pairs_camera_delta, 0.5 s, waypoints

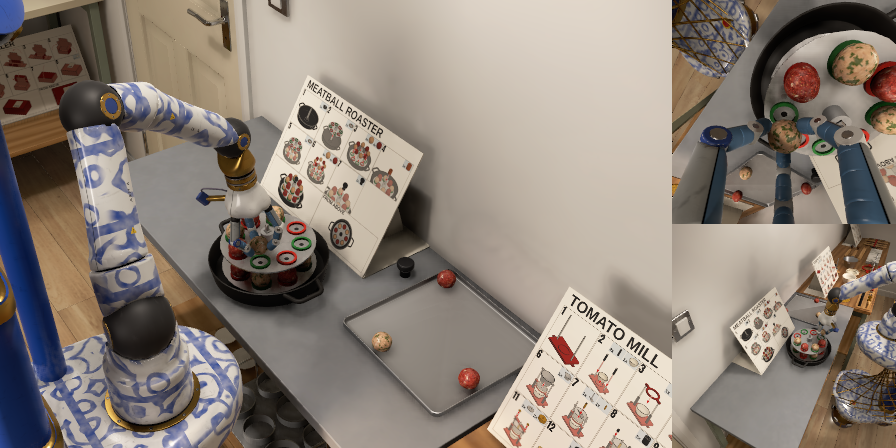R -157 40 1760, 15 80 58, 64 -53 56, 33, tips 0 -24 146, 21 12 146, -22 12 146. Base. Camera 1235, 0 -79 -61

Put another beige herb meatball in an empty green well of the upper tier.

position x=-1 y=+21 z=+17 rotation rx=+0.1 ry=+0.0 rz=+0.0 grip=+2 thumb thumb_x=+0 thumb_y=-1 thumb_z=+0 index index_x=+2 index_y=+1 index_z=+0 middle middle_x=-1 middle_y=+1 middle_z=+0 | base forward=+0 left=+0 turn_left=+0.0
